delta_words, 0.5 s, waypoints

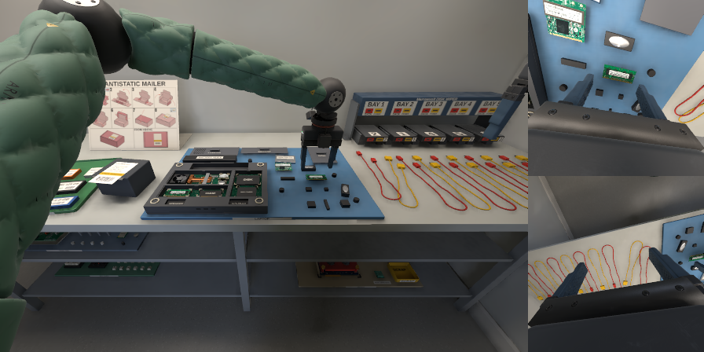R 506 153 375, 0 100 0, -100 0 0, 110. L 167 331 560, 0 100 0, 100 0 0, 77. Head 0 33. Camera 1255, 0 56 83, 100 1 0

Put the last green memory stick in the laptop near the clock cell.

R left 1 up 1 near 1 L right 7 down 17 away 2 tipaway 0
